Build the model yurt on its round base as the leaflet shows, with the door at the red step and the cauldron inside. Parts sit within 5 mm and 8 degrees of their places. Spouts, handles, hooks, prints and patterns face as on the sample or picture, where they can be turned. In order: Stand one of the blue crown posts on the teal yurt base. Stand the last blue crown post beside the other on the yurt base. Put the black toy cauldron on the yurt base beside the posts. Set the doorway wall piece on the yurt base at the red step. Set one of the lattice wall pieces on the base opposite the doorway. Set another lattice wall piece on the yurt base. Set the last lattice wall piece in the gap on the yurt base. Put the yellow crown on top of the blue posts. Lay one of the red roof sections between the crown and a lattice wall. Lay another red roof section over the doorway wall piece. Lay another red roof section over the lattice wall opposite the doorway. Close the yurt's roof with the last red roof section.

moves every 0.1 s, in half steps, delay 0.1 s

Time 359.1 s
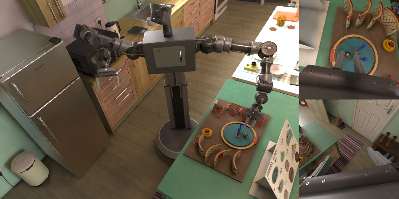C545 R401727511507564423406479474110e359675609 L616826485461579453423500564028e660734563

L477466473502462498500
L477480473502462500500
L477490473502462500500
L479498475504462500500
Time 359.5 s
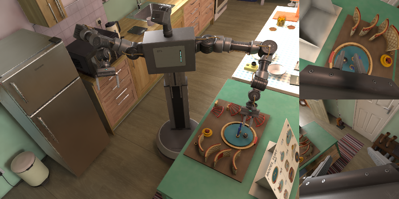C545 R401727511507564423406479474110e359675609 L611819480475580446409500542028e660732563

L477504475504462500500e478506443
L477508477504462500500e473504435
L475508477502460500500e469508431
L477510477502460500500
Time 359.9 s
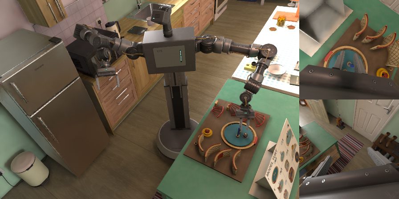C545 R401727511507564423406479474110e359675609 L606819475491582443401499515028e657733554

L477510479504462500500
L477510479504462500500
L477510479502462500500
L477510479502460500500
